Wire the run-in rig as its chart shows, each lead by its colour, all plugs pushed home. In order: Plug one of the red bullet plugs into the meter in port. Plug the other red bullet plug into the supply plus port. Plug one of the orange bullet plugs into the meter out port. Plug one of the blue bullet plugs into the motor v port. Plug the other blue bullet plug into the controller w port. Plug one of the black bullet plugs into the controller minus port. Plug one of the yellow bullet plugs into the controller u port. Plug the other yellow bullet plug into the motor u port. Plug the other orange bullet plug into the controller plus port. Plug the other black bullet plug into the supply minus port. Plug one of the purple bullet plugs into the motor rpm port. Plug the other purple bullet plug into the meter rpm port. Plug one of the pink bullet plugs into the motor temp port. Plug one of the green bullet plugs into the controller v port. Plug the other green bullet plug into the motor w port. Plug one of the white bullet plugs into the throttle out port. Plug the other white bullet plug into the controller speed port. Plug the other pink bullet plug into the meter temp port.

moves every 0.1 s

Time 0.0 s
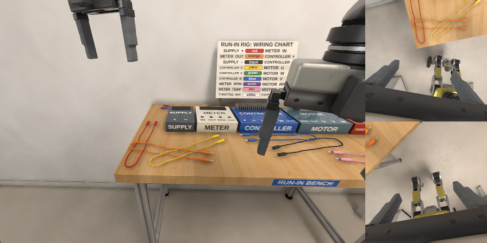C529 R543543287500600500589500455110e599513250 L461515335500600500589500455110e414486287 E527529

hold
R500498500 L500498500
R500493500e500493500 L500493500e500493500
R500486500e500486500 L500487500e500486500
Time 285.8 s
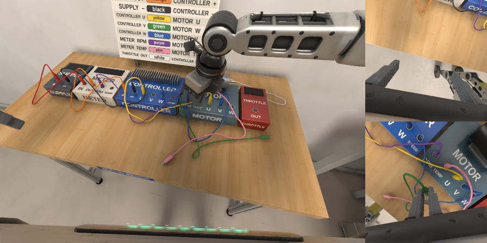C555 R508592329487598513570500571010e584531297 L394573296504598519598500482110e373558227 E502554

R454492518512511511500
R454492518512511511500e474501509
R454492518513511511500e473500509
R455492519514511510500e470501508
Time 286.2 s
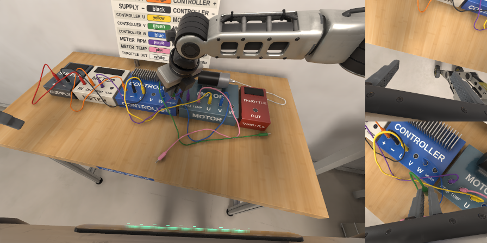C555 R488589337476591534581500558010e573531301 L394573296504598519598500482110e373558227 E502554

R455492519514512509500e467502507
R457492519514512509500
R463491521514511508500
R471493525515511507500
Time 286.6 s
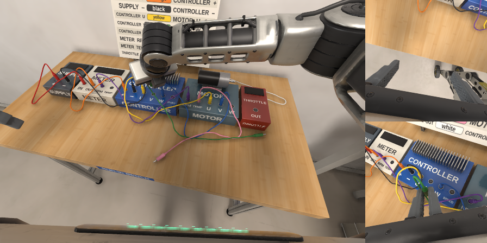C555 R471585346473579555590500544010e558533303 L394573296504598519598500482110e373557227 E502554

R486501529515511506500
R499511529513509505500
R504527519510507504500e497520498
R503537508506505502500e495523497
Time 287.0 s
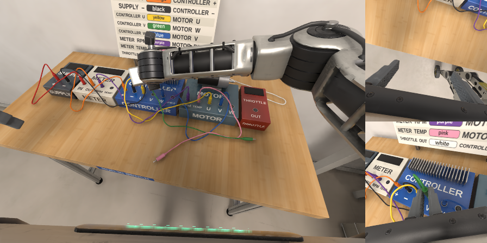C555 R469592356475566571595501532010e552539303 L394573296504598519598500482110e373557227 E502554

R501535501504503501500e494520497
R501526500e497516497
R501514500501500500500
hold
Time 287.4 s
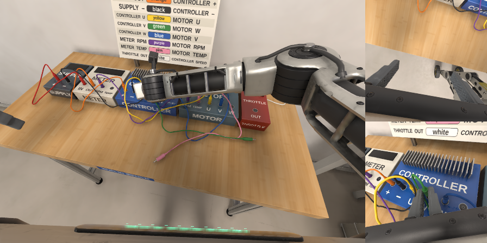C555 R470601356476564573595500531010e551546302 L394574296504598519598500482110e373558227 E502554

hold
hold
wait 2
R501501501
R501503503
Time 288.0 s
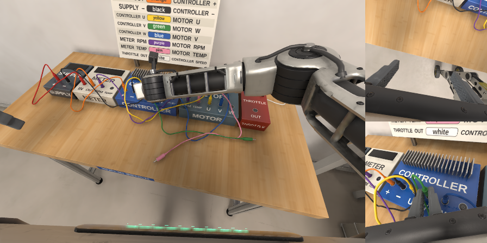C555 R470602356476564573595500531010e551546302 L394574296504598519598500482110e373558227 E502554

R501506503
R500506501
R500506500
R500505500
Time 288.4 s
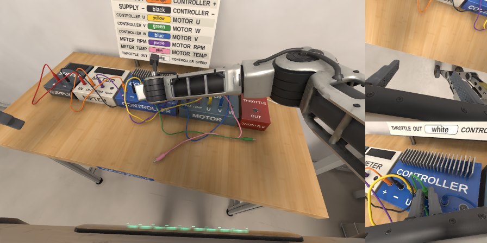C555 R470604357476564573595500531010e550548301 L394574296504598519598500482110e373558227 E502554

R500507500
R501508500
R501508501
R501508501
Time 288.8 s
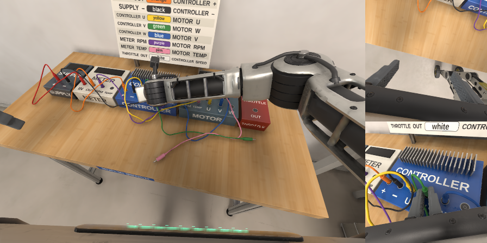C555 R470606357476564573595500531010e550549301 L394574296504598519598500482110e373558227 E502554

R501509501
R501511501
R501512501
R501511501
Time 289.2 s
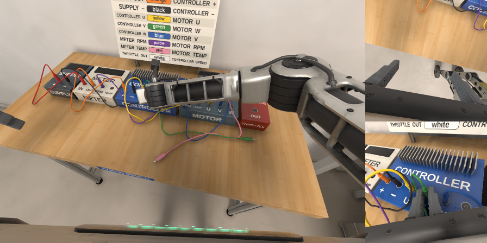C555 R470607357476563574595500531010e550551301 L394574296504598519598500482110e373558227 E502554

R501513500
R501516500
R501518500
R500501501498500499500
